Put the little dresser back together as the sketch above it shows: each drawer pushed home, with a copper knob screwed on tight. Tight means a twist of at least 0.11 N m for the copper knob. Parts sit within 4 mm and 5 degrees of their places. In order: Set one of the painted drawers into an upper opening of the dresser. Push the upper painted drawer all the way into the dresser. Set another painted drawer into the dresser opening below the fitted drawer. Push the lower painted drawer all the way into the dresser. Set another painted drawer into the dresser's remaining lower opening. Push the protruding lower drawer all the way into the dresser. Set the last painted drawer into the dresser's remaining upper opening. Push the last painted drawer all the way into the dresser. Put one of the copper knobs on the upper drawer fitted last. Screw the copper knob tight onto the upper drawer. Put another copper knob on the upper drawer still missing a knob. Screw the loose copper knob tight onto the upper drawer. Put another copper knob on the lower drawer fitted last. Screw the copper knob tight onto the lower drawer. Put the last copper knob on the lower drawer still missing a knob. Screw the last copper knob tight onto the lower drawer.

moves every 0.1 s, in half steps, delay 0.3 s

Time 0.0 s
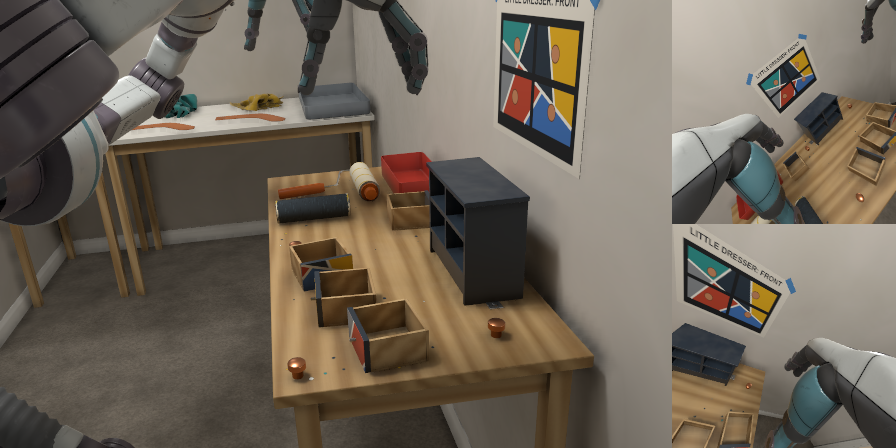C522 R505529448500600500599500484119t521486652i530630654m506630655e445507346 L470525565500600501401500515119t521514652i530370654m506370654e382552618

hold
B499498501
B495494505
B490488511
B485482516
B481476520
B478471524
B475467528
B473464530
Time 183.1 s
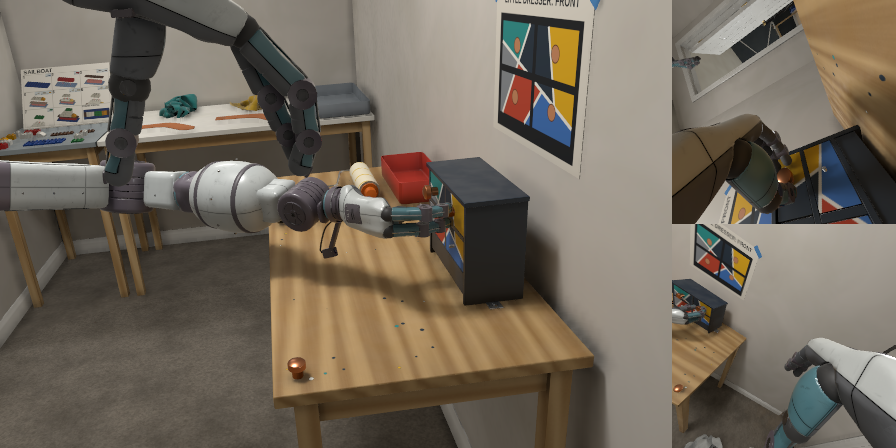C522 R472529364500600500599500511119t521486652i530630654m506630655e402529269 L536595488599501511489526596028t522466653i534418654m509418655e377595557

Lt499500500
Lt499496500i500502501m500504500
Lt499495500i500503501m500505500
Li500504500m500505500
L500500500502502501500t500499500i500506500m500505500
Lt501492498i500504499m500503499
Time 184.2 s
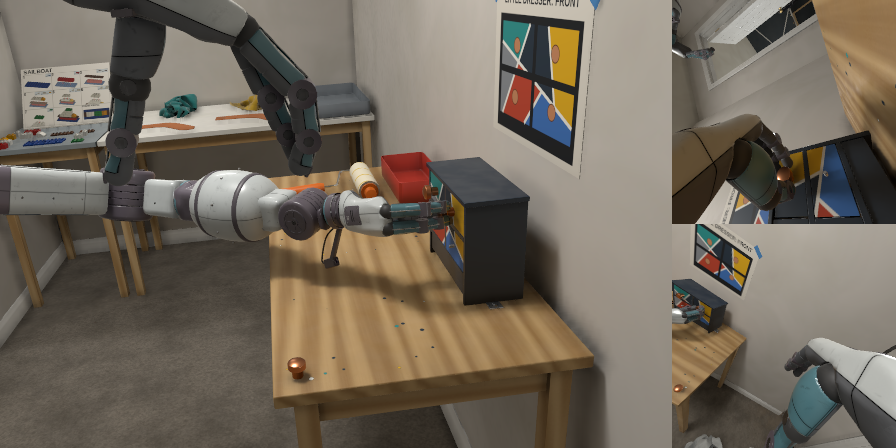C522 R472529364500600500599500511119t521486652i530630654m506630655e402529269 L536595488599500512489533594018t522461653i534424654m509423654e376599556

L502498497585500513500t503476492i498511497m500511496e522392517
L501498498592500512500t503473490i498512496m499512495
L502498497594500514500t503472490m499513495
L502498497596500515500t502473491m500512495
L502498497578498513500t502474491i498511496m500511495
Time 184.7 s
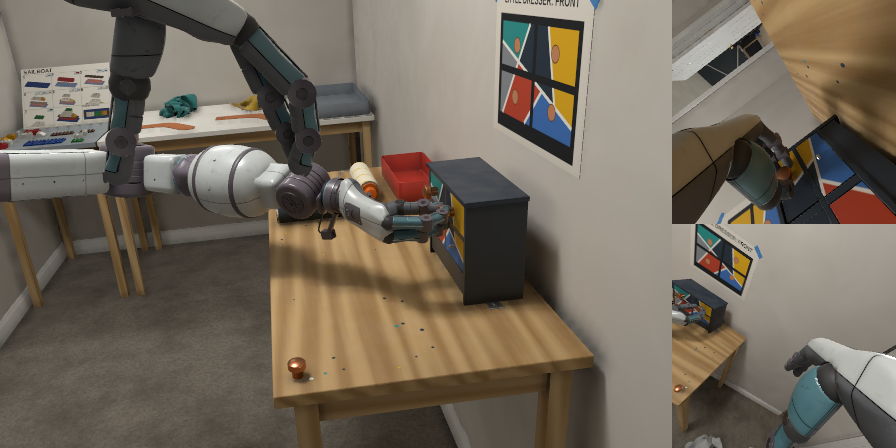C522 R472528364500600500599500511119t521486652i530630654m506630655e402529269 L536595488599499512488483598016t522460653i534424654m509424654e379583560

L502498497542498508500t501475491
Lt501477492i498510497m499510496
L502500497502500501500t501478493
Lt501479493i499509497m500509496
hold
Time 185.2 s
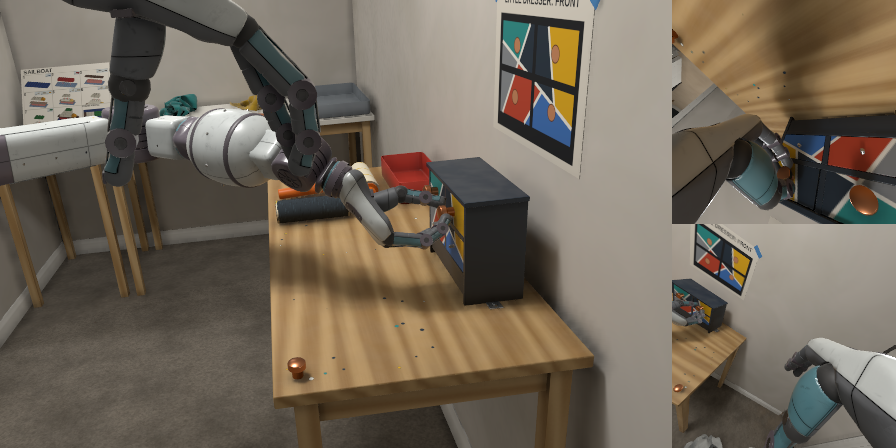C522 R472529364500600500599500511119t521486652i530630654m506630655e402529269 L536595488599499512492424564016t522460653i533424654m509424654e386566557

Lt500488497i499505499m500505498
L503500499497500501500t500499500i499500500m499501500
L501500498493500500500t500501500i499499500m499500500
L502500497489500498500m500499500
L502500497470500495500i500499500
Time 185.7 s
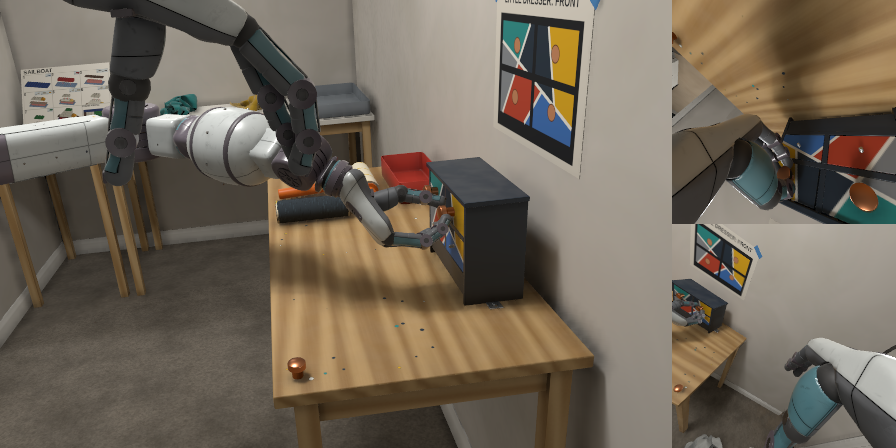C522 R472528364500600500599500511119t521486652i530630654m506630655e402529269 L536595488599500512492423564017t522461653i534424654m509424654e387565557

L501500498434502491500t500500499i500499500m500498500
L500502500411502490500t500503500i500496500m500495500
L498504503409502489500i500495500m500496500
L499504502417500489500t501503500i500497500
L498504499419500488500t500501500m500499500
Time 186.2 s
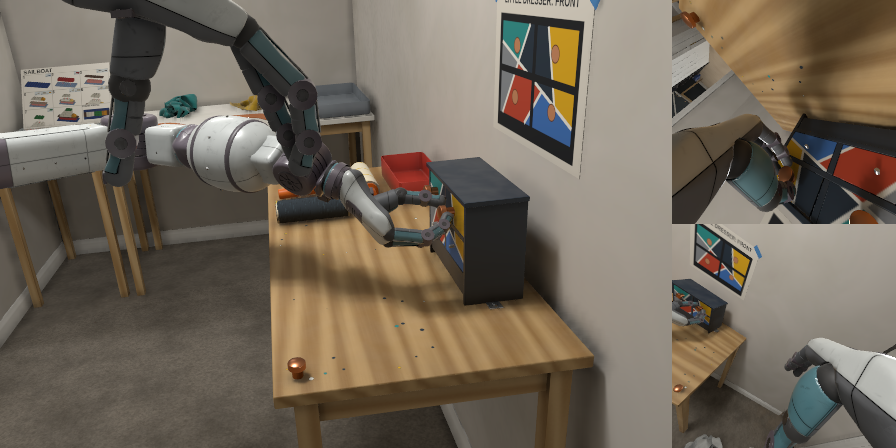C522 R472529364500600501599500511119t521486652i530630654m506630655e402529269 L536594487599500512490448585022t522464653i533422654m508422654e384570559

L499502497418502487500
L501502503425500487500e486584477
L501502503453500491500
Lm501499500
hold
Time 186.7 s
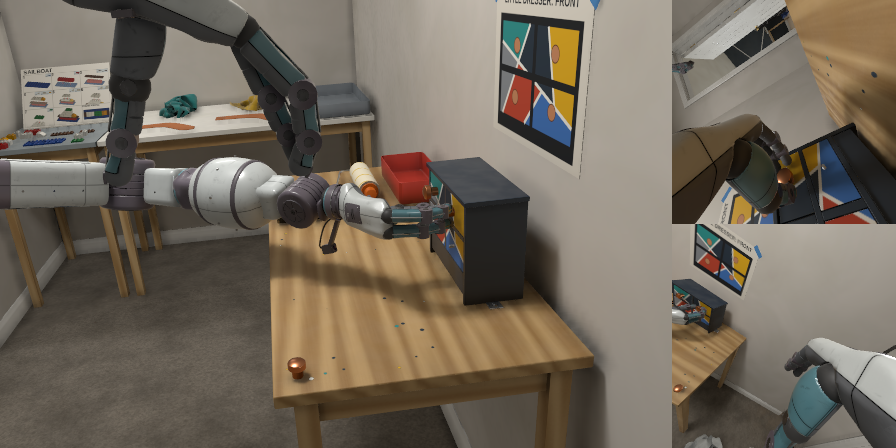C522 R472529364500600501599500511119t521486652i530630654m506630655e402529269 L536595488599501511489521597028t522467653i533418654m508418654e377593558

Lt499500500i500499500
hold
hold
L500502500
L500502500
hold
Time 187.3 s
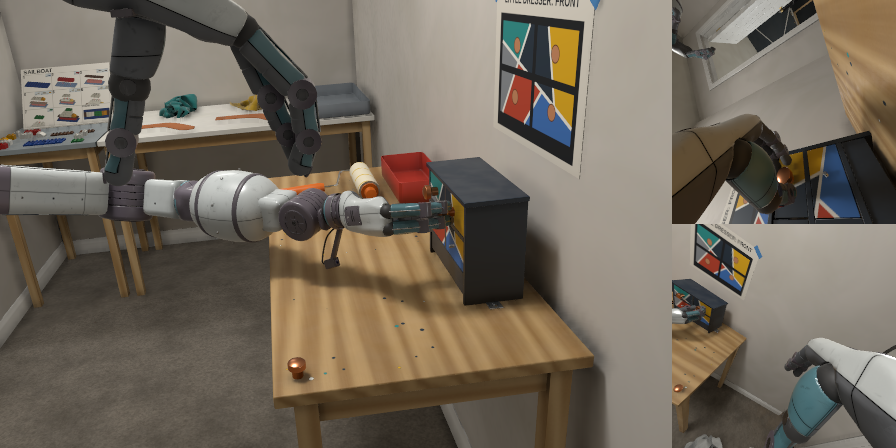C522 R472529364500600500599500511119t521486652i530630654m506630655e402529269 L536595488599500511489534593029t521467653i533417654m509417654e376599556

hold
Lt500498500i500501500m500502500
Lt500495500i500504500m500505500
hold
Lt500496500i500504500m500505500
L500500500503500499500t500501500i500504500m500504500
L500500500507500500500i500504500m500500499
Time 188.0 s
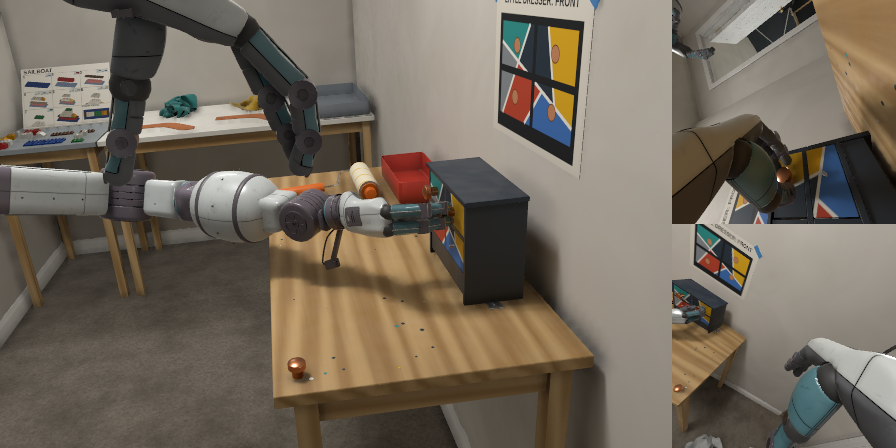C522 R472529364500600500599500511119t521486652i530630654m506630655e402529269 L536595488599500511489534593026t521465653i533418654m509419654e376599556

L502500501522500503500t500493498i500501499m500503498
L502500501539500506500t502480494i499506497m499508496
L500498500561500509500t503469490i498511496m499514495
L501498498580500509500t502471489m499514494e516406520
L501498498591500511500t501478493i499507498m499511496e526394512
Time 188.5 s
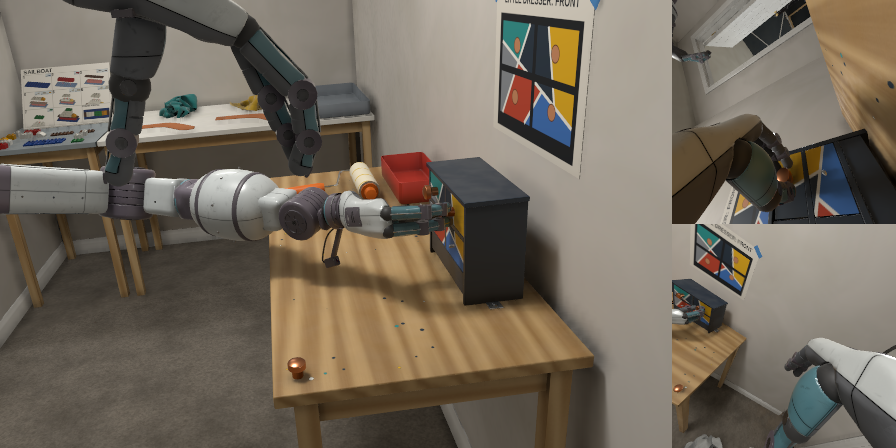C522 R472529364500600500599500511119t521486652i530630654m506630655e402529269 L536596488599499511489527596020t521464653i533424654m509422654e377597556

L502498497594498514500t501475491i499509497m499513495
L502498497596498515500t501472489i499510496m499514494
L502498497591498514500t501471489i498511496m500515494e541416481
L502498497560500511500i498510497m500514494
Lt501472489
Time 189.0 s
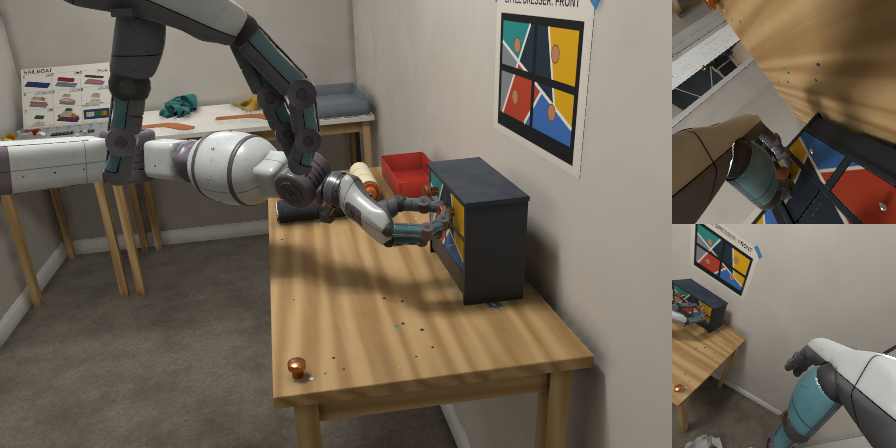C522 R472528364500600500599500511119t521486652i530630654m506630655e402529269 L536595488599498511489459590016t523460653i533425653m508423654e381576560

Lt500473490
hold
Lt500479493i499507498m500511496
Lt500492498i500503499m500504499
L503500495497500501500t500501500i500499500m499500500
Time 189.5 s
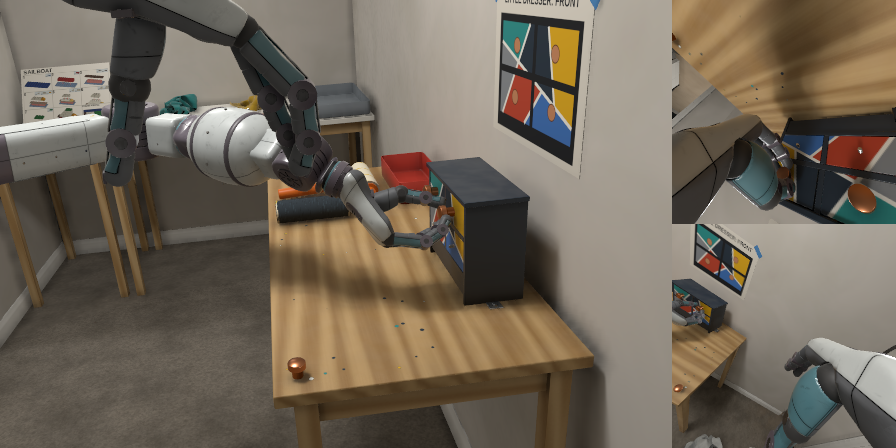C522 R472529364500600500599500511119t521486652i530630654m506630655e402529269 L536595488599499511492423564015t523460653i533426653m509423654e387565557

L502500497493500500500m500499500
L502500497485500497500
L501502496452500493500t500500499i500499500m500499500
L501502496418500490500t500502500i500497500m500497500
L500502500405502488500t500502500i500496500
L499504502409502489500
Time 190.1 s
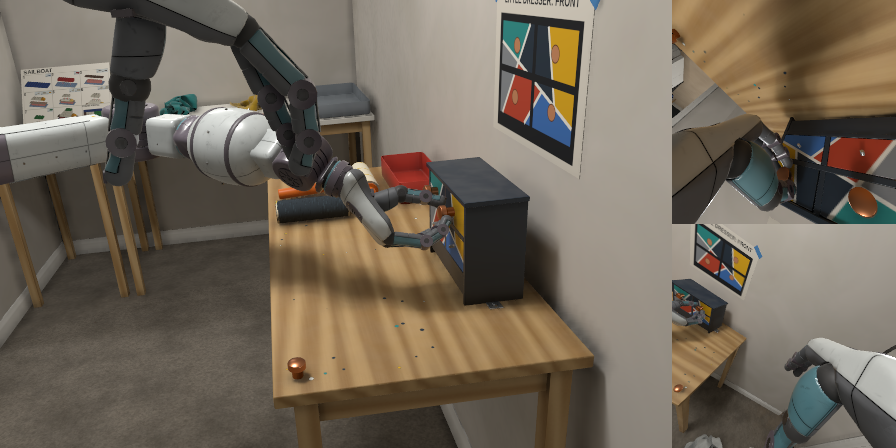C522 R472529364500600500599500511119t521486652i530630654m506630655e402529269 L536595488599500512492427568019t523463653i533424654m509421654e386566558

L498504499415502488500i500499500
L499502497418500487500t500501500i500499500m500499500
L500502500418500487500t499501500e483604475
L499504504440500489500
Li500499501
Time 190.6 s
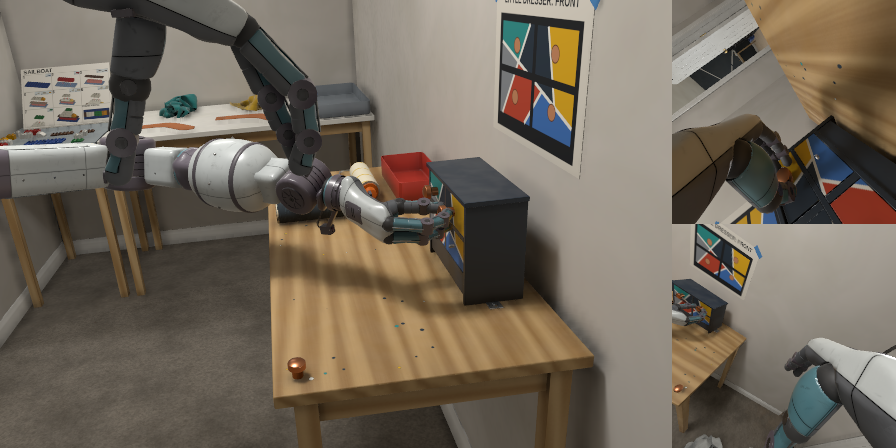C522 R472529364500600500599500511119t521486652i530630654m506630655e402529269 L536595488599501512489493599026t523465653i533420654m509419654e379585559

L499498502493498496500i500499501
Li500499501
Li500499500m500499500
L502500501500500500500
hold
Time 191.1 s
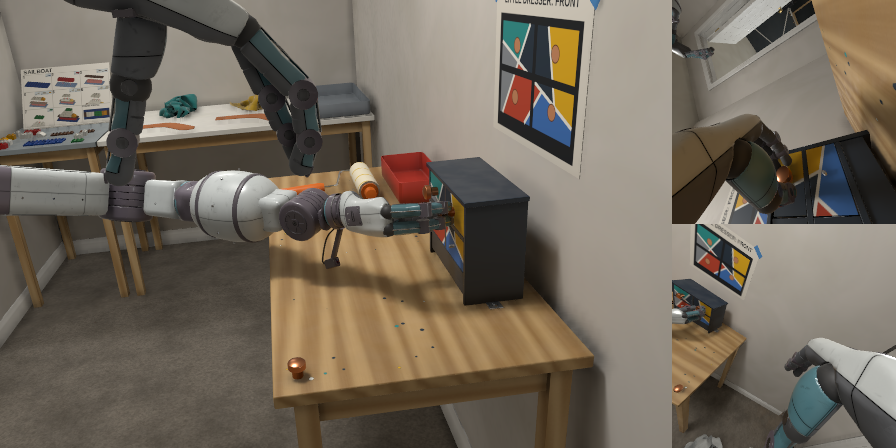C522 R472528364500600500599500511119t521486652i530630654m506630655e402529269 L536595488599500512489534593028t522466653i533419655m509418654e376600556

L500500500t499498500i500503500m500503500
Lt499496500i500505500m500505500
Lm500505500
Lt500496500i500505500m500505500
L500500500502500501500t500496500m500500499
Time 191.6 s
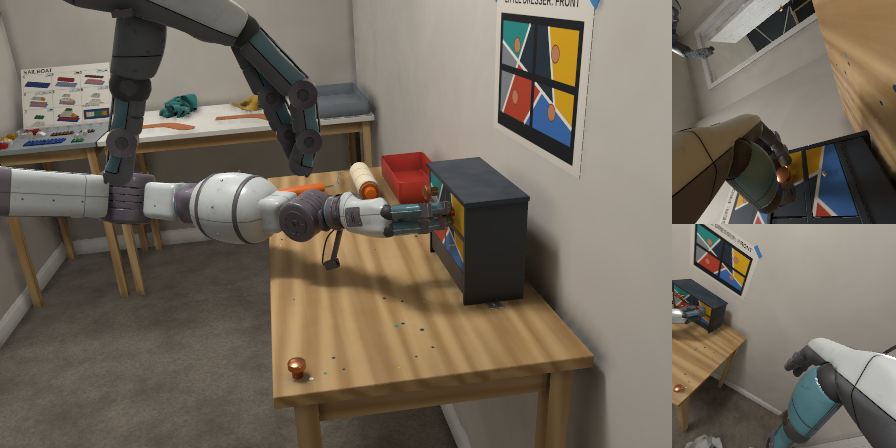C522 R472529364500600500599500511119t521486652i530630654m506630655e402529269 L536596488599500512489534593028t522466653i533418655m509417654e376600555

L500500500503500499500t501494498i500503499m500503498
L500500500509500501500t502484495i499506497m500508496
L502500501524500504500t502480493i498509496m499511496
L501500498546500506500t502480494
L501500498568500509500i499509498
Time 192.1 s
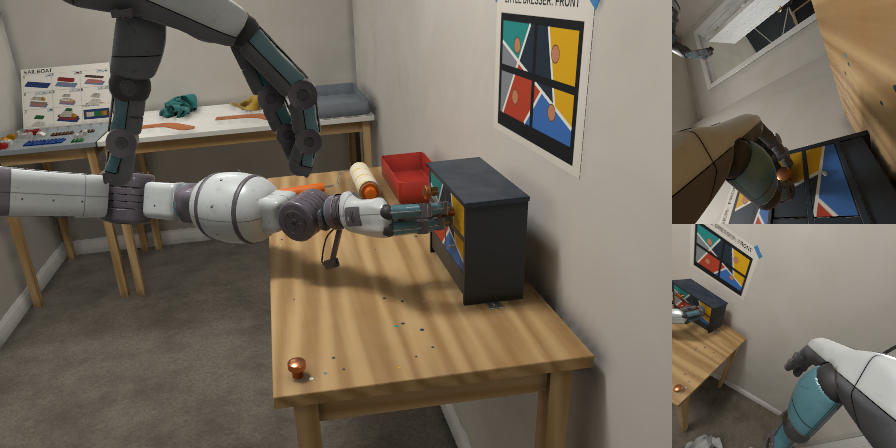C522 R472529364500600500599500511119t521486652i530630654m506630655e402529269 L536596488599500512489533594019t521462653i534424655m509421654e376600555

L502498497586500511500
L501498498594500514500t501478492i499510497m500511496e530378512
L503498499596500515500t501474490i498511496m500512495
L502498497593500515500t501472490i498512496m500513495
L502498497582500513500i498511496
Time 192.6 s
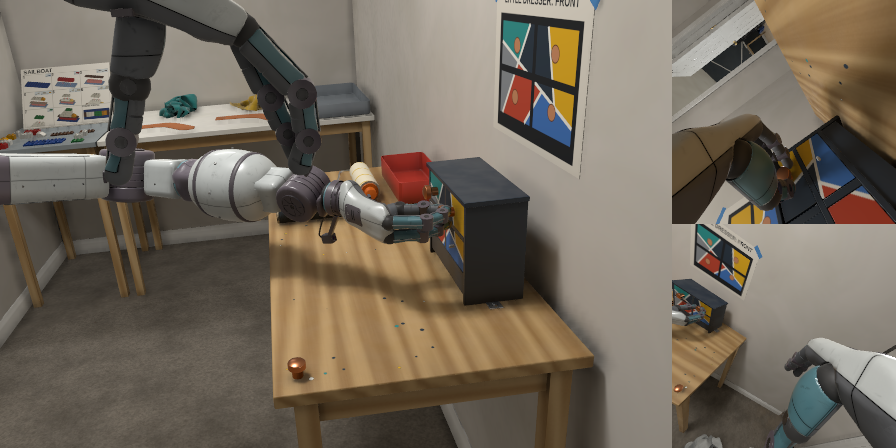C522 R472528364500600500599500511119t521486652i530630654m506630655e402529269 L536595488599498512488487598016t523461653i534426654m508424654e379586559

L502498497549500508500t501473490m500512495
Lt500474491i498510496
Lt500476492m500511496
Lt499477492i498509497
Lt499485495i498506498m500507497
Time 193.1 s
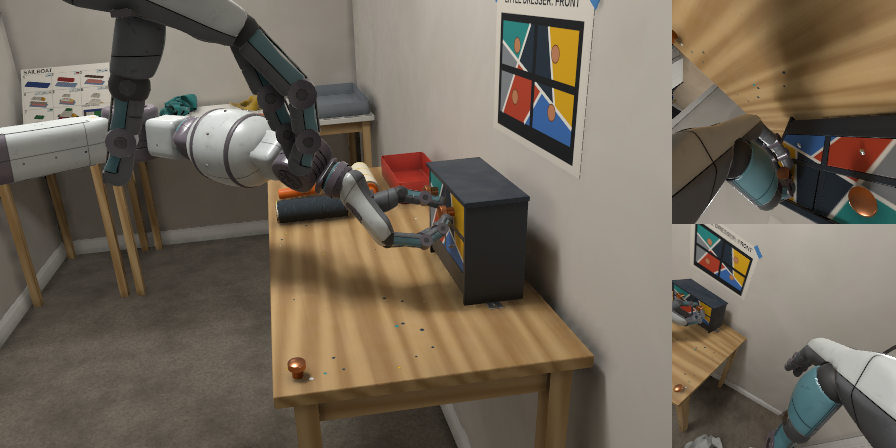C522 R472529364500600500599500511119t521486652i530630654m506630655e402529269 L536595488599499511492424565015t523460653i534426654m508424654e386565557

L503502495t500496499i500502500m500502499
L503502495496500499500t500501500i501500500m500500499
L502502497491500499500i500499500m500499500
L502502497475500498500m500499500
L502502497439500494500t500500499i499498500m500499500
L501502498412500488500t500502500i500496500m500496500
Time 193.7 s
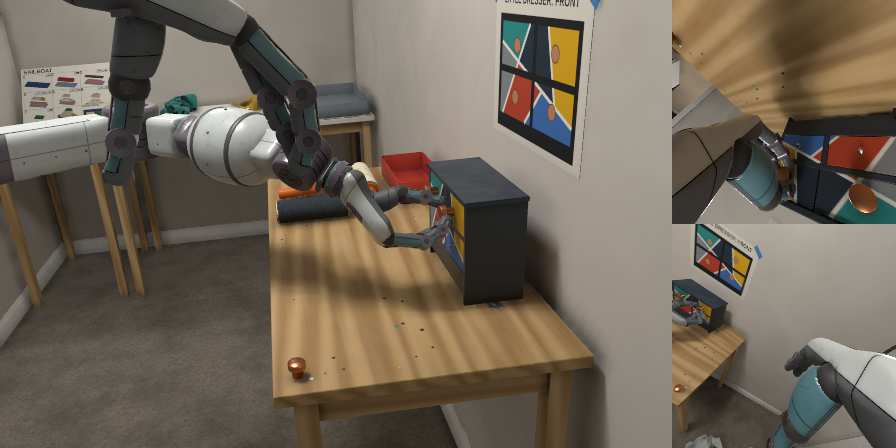C522 R472528364500600500599500511119t521486652i530630654m506630655e402529269 L536595488599499511492424564017t523462653i535425654m508423654e387565557

L500504500408500488500t500502499i500496499
L499504502412502488500t501502500i500497500
L499500497415502488500i500499500
L498500499416502486500t500500501i500499500
L499504502422500487500t499500500i500498500e484600473
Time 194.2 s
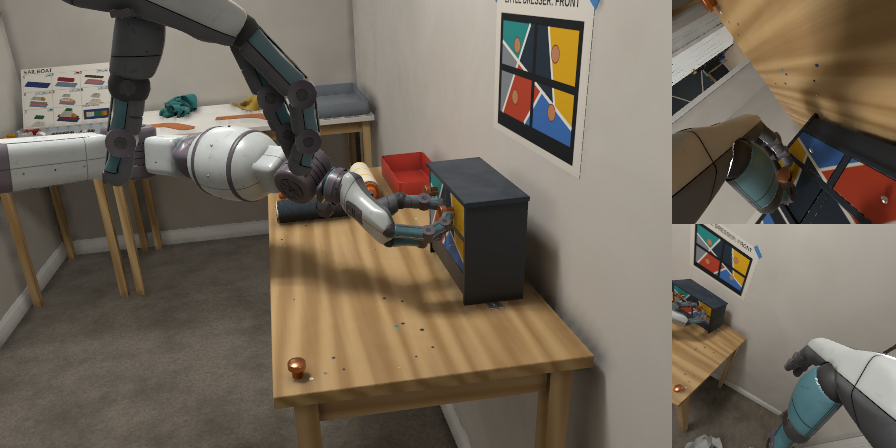C522 R472529364500600500599500511119t521486652i530630654m506630655e402529269 L536595488599501513488468594025t522465653i534421654m508419654e381578559

L499502504449500491500
Lt499500500i500498501
Lm500499501
hold
hold
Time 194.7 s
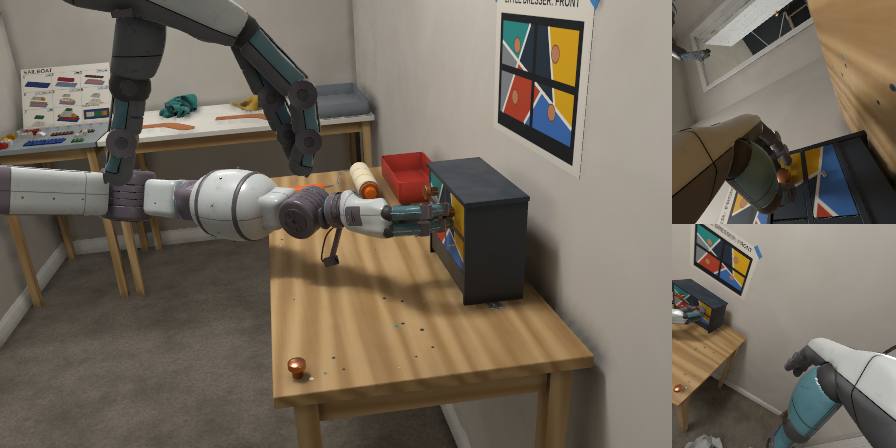C522 R472529364500600500599500511119t521486652i530630654m506630655e402529269 L536596488599501511489533594027t522466653i534418654m508418654e376600555

hold
Lt499497500i499504500m501504500
Lt499496500i499505500m501506500
Lt500496500i500505500
L500500500502500501500t500496500i500505500m500505499
Lt500501500i500501500m500502499
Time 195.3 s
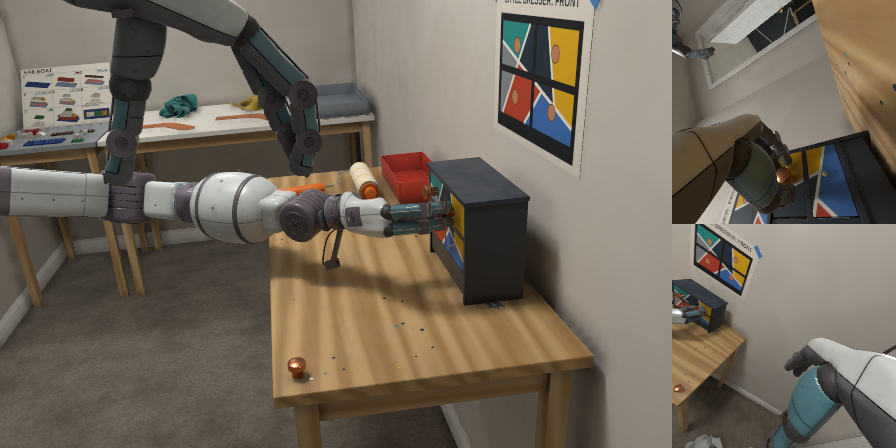C522 R472529364500600500599500511119t521486652i530630654m506630655e402529269 L536596488599500512489534593028t522466653i534418655m509418655e376600555

L500500500506500502500t501489497i499505498m499507497
L500502500521500501500t502478493i498509497m499512495
L500500500540500505500t503474491i498511496m499513494
L501500498564500508500t502479493i499509497m499511495
L503498499582500510500e517402521
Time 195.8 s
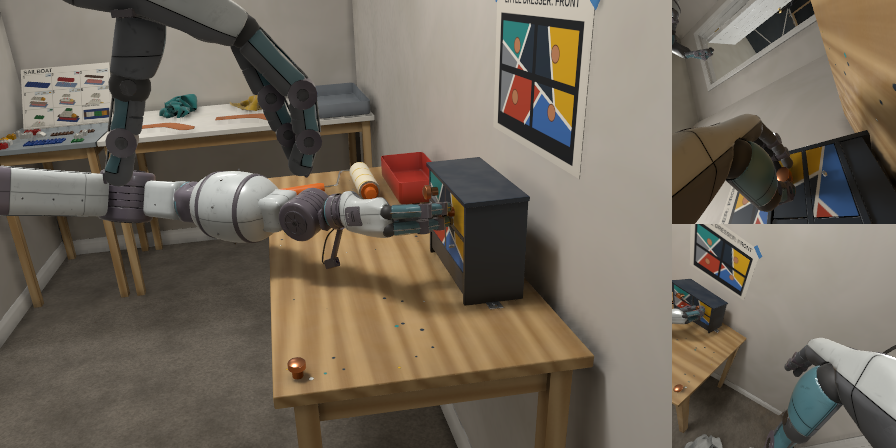C522 R472529364500600500599500511119t521486652i530630654m506630655e402529269 L536596488599500512489532594019t521463653i533424654m509422655e376599556

L503498499589500513500t501478493i499509497m499512495e527402510
L501498498591500514500t501475492i498510497m500513495
L502498497594500514500t501472490i498512496m500515494e537414491
L501498496591500514500t501471489
L502498497561498509500t501472490i498511496m499514494
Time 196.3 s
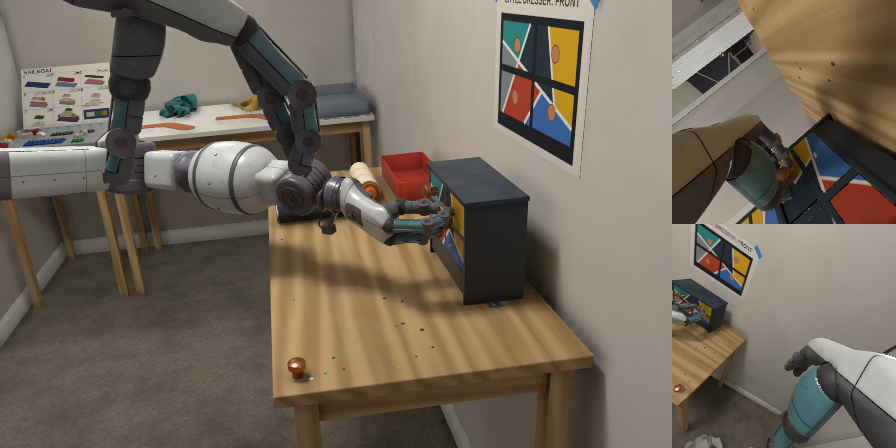C522 R472529364500600500599500511119t521486652i530630654m506630655e402529269 L536595488599499511489475596016t522461652i534426654m508423654e380582559

L502500497526498505500t501474490i498510496m499513494
L502500497t501475492i498509497
Lt500476492m499512495
Lt500481494i499507498m499510496
L502500497497500501500t500493498i500503499m500504499
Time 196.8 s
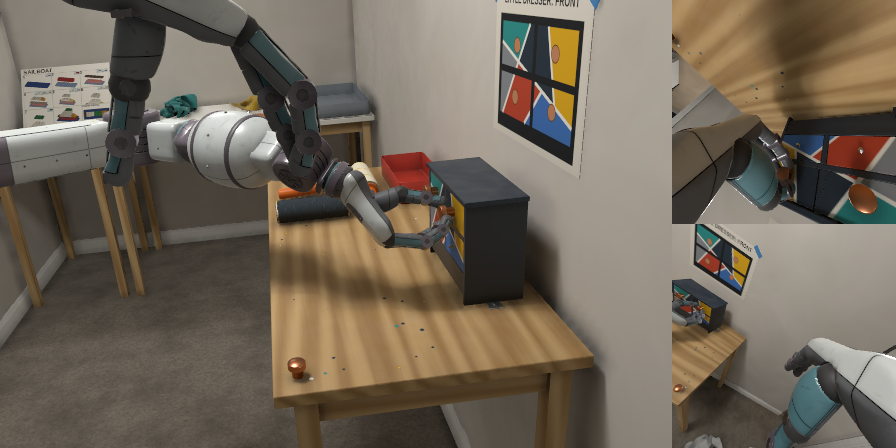C522 R472529364500600500599500511119t521486652i530630654m506630655e402529269 L536595488599499511492423563016t522461653i533426654m509424654e387568557

L502500497496500499500t500500499i500500499m501500500
L502500497491500499500t500501500i500499500m500499500
L502500497484500499500
L499502497451500494500t499500500i500499500m500499500
L499502497417502489500t500501500i500497500m500497500
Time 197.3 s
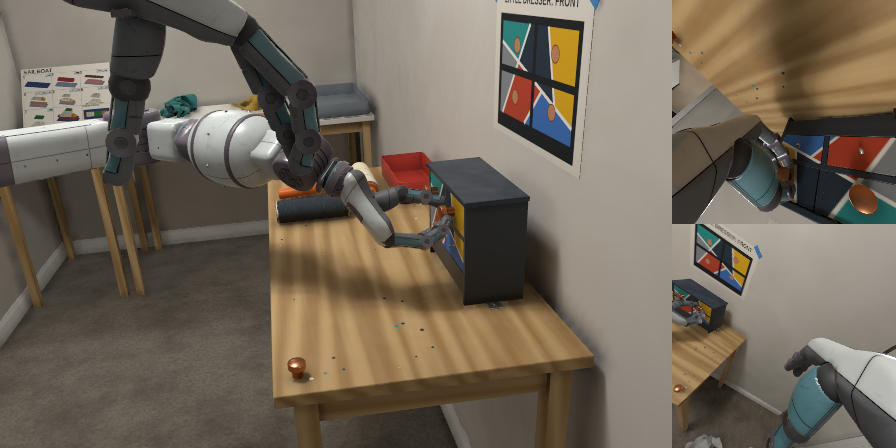C522 R472528364500600500599500511119t521486652i530630654m506630655e402529269 L536595488599499512492424565018t523463653i534425653m510423655e387568557

L499504502399502487500t500502500i499496500m500496500
L499504502394500486500t501502499
L500504500397500485500t501501499i500499500
L499504497404502485500t500501500i500499500m500499500e479614474
L499500502429500487500t500500501i500499501m500499500e486586474
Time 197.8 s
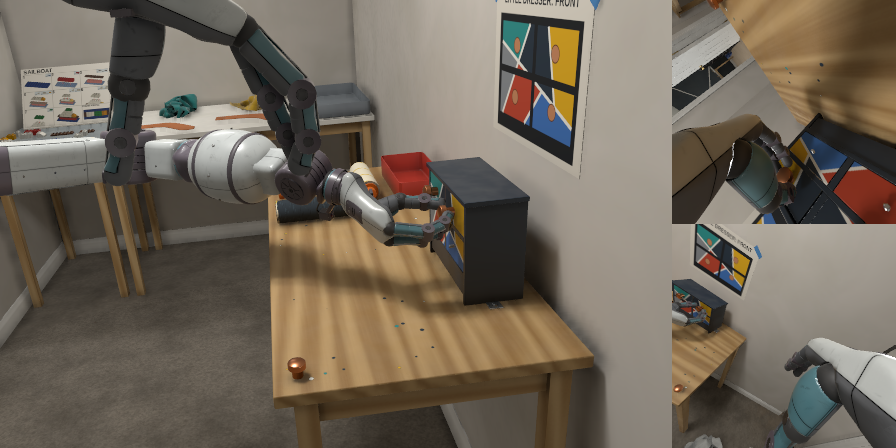C522 R472528364500600500599500511119t521486652i530630654m506630655e402529269 L536595488599501512489474596025t522466653i534421654m509419655e381579559

L497502501465500491500i500498501
Li500498501
Lt499500500
L500502500498500499500i500499500
hold
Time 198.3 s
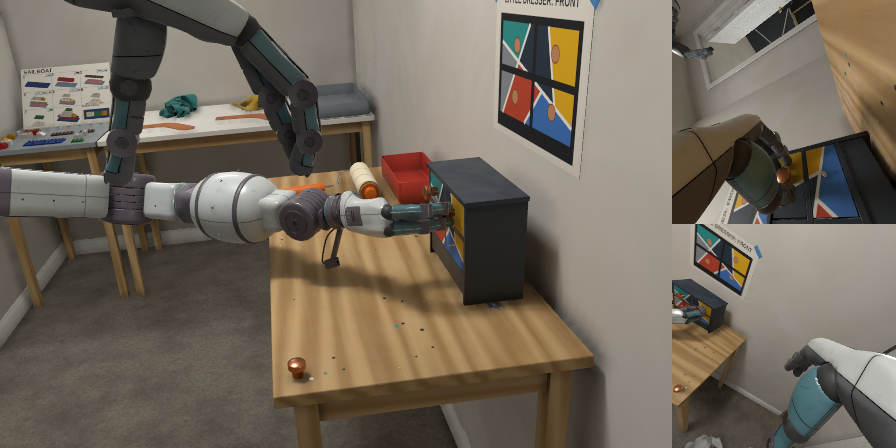C522 R472529364500600500599500511119t521486652i530630654m506630655e402529269 L536595488599500512489534593028t522467653i533419655m509417655e376601555

L500502500500500500500
Lt500496500i500505500m500504500
Lt500495500i500506500m500505500
Lt500495500i500506500m500505500
Lt500496500i500504500m500505500
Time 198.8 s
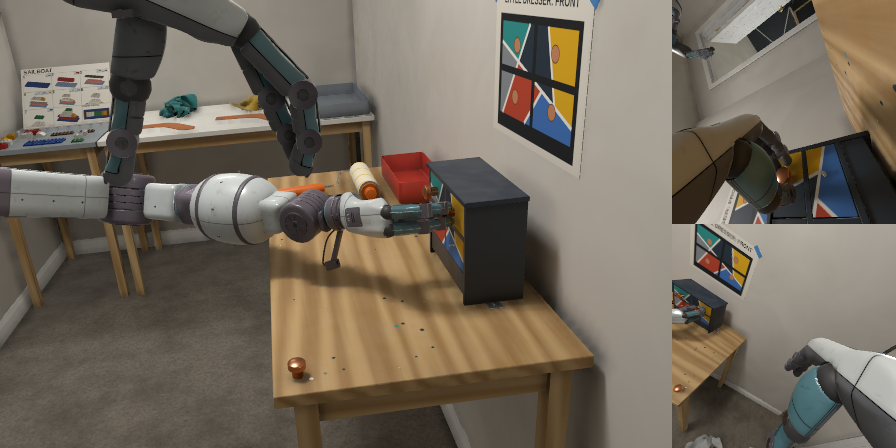C522 R472529364500600500599500511119t521486652i530630654m506630655e402529269 L536596488599499512489534593029t521467653i533418655m509417655e376601555

L500500500502500501500t500496499i500503499m500503499
Lt501486496i499507498m499507497
L502500501513500502500t502476492i498511496m499511494
L503500499531500504500t502479493i499509497m499510495
L501498498551500507500t501483495m500510497
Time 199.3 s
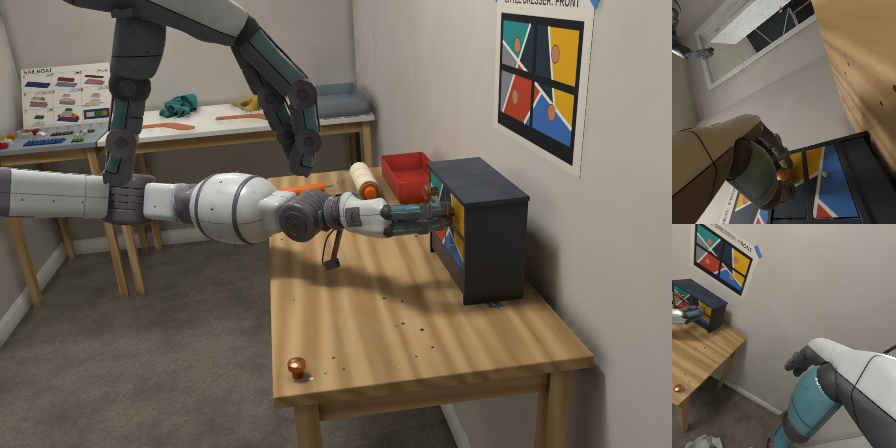C522 R472529364500600500599500511119t521486652i530630654m506630655e402529269 L536596488599500512489534594019t522463653i534425655m509422655e376601555

L501498498566500509500t501482494m500510496
L503498499577500510500t502479493i498509497m500511496e521398519
L503498499585500513500t501481494i498507498m500509496
L502498497591500514500t501480494m499510496
L502498497594500514500t501478493i498508497m499511496
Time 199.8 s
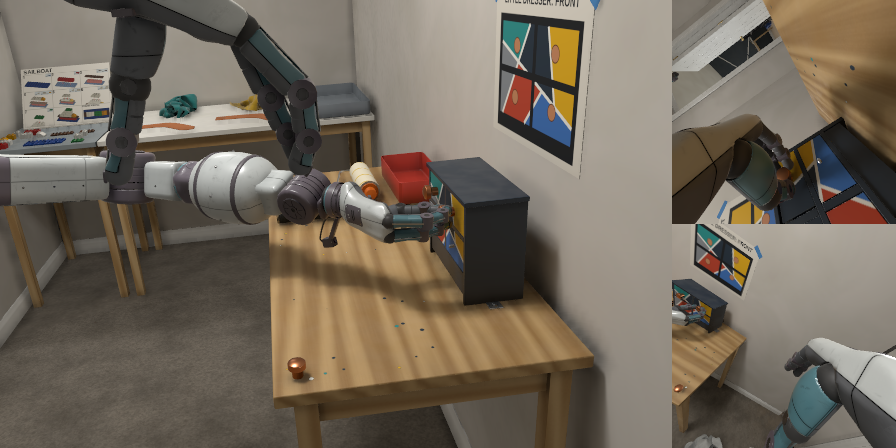C522 R472528364500600500599500511119t521486652i530630654m506630655e402529269 L536596488599499512488494599016t522461653i534427654m509423654e378590558

L502498497587500514500t501477493i498509497
L502496497554500509500t501478493
Li499508497
Lt500480494m500510496
hold
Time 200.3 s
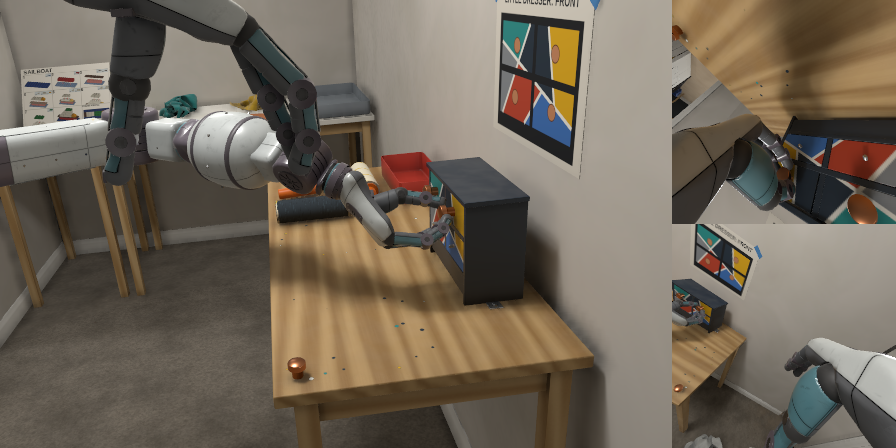C522 R472528364500600500599500511119t521486652i530630654m506630655e402529269 L536595488599499511492426566016t522461653i533427654m508424654e385567558

Lt500486496i499505498m500507497
L503500495t500496499i499501500m500502499
L503500495497500501500t500501500i500499500m499500500
L503500495491500499500m500499500
L502500497478500497500i500499500m500499500
L502502497445500493500t499500500i500499500m500499500
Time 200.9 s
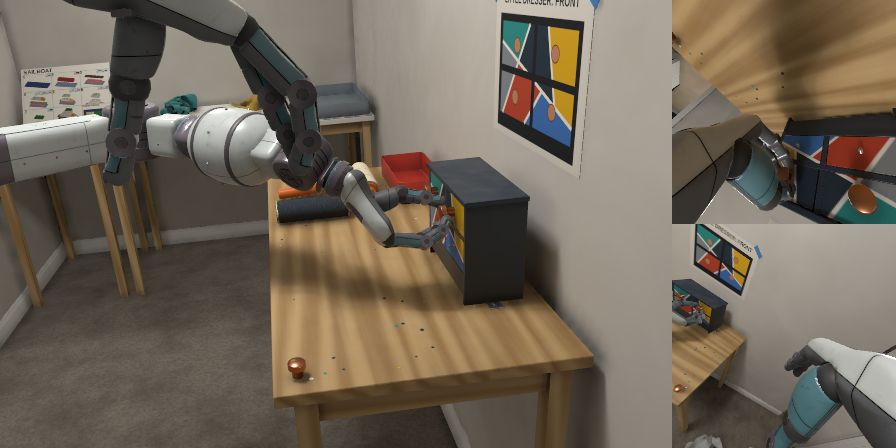C522 R472528364500600500599500511119t521486652i530630654m506630655e402529269 L536595488599500511492424564017t523462653i534426654m509423654e387565557

L499502497414500489500t500502500i500497500m500497500
L500504500405502488500t500504500i499493500m500495500
L499504502411502487500t500503499
L498502499413502486500t500502500
L498504499413500486500t499500500i500499500
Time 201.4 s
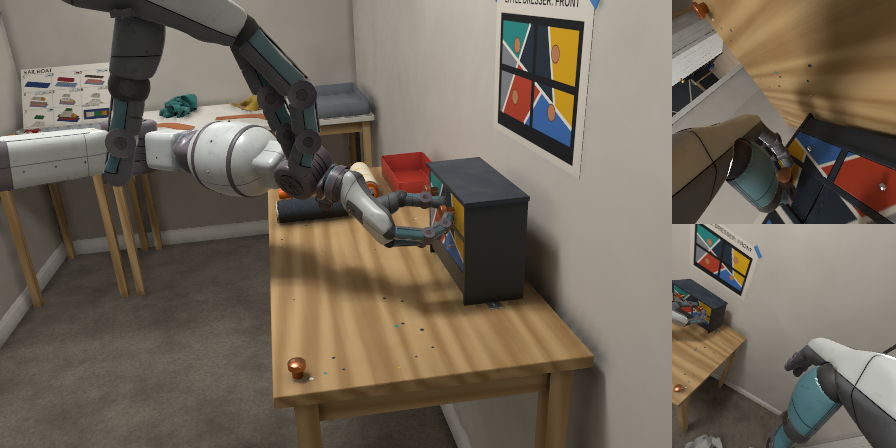C522 R472528364500600501599500511119t521486652i530630654m506630655e402529269 L536595487599501512489459591024t522466653i534423654m508420655e383573559

L501500503422500487500
L501504503451500492500t500498500
Lt500499500
hold
L498500499
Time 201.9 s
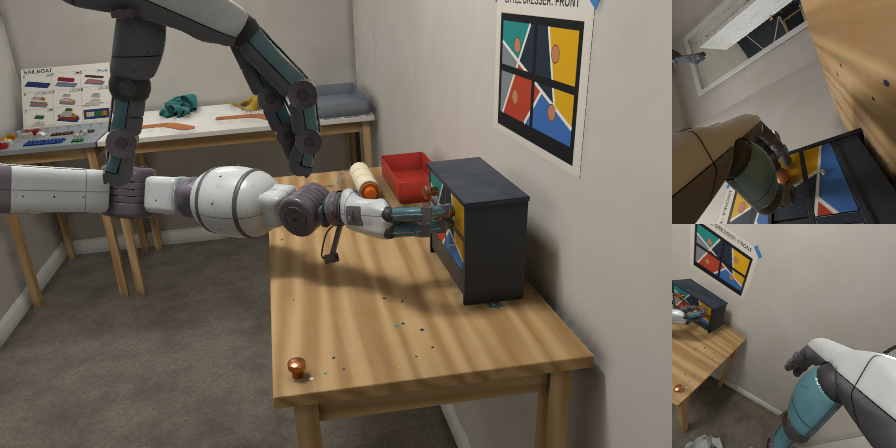C522 R472529364500600500599500511119t521486652i530630654m506630655e402529269 L536596488599501511489531594030t521468653i533418654m508417655e377597556

Lt500498500i500501500m501502500
Lt500495500i500504500m501505500
hold
Lt500496500i500504500m500505500
Lt500501500i500504500m500501500
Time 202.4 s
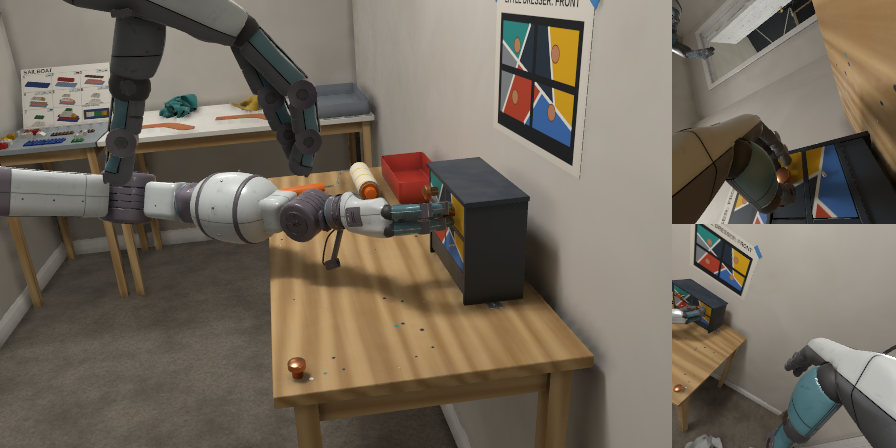C522 R472529364500600500599500511119t521486652i530630654m506630655e402529269 L536596488599500511489534593028t522466653i533418654m509418655e377600555

L500500500503500499500t500494498i500502499m499504498
L500500500507500500500t501482495i499507498m499509496
L502500501522500503500t503470490i498511496m499514494
L500498500542500506500t503469489i498512496m499515494
L501498498566500509500m499516493
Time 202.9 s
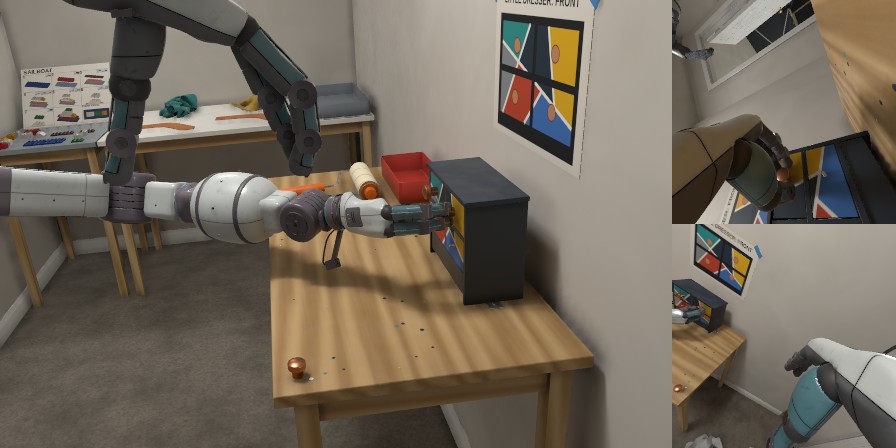C522 R472529364500600500599500511119t521486652i530630654m506630655e402529269 L536596488599499511489533594019t522463653i533424654m509422654e377600555

L501498498583500511500t501474490m499515494e521400519
L501498498591500511500t500478493i499508498m500512496e525404509
L502498497594500514500t499476492i499509497m500513495
L503498495596500515500t499474491i499510497
L503498495589500513500i499509497
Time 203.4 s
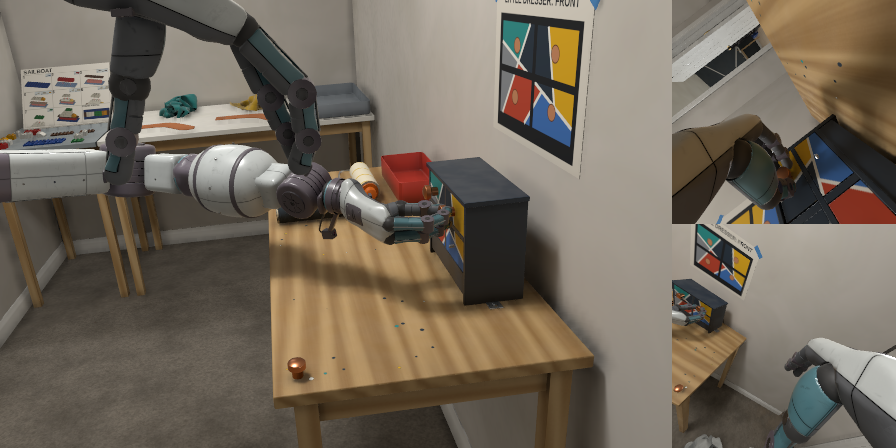C522 R472528364500600500599500511119t521486652i530630654m506630655e402529269 L536596488599499512488481598015t524460653i533426653m508423654e379586559

L502498497557498508500t498476491i499508497m499512495
L503500495523498505500t498478492i498507497m499511495
L503500495t497479493i498506498
Lt497480493m500510496
Lt498484495i499505499m500508497
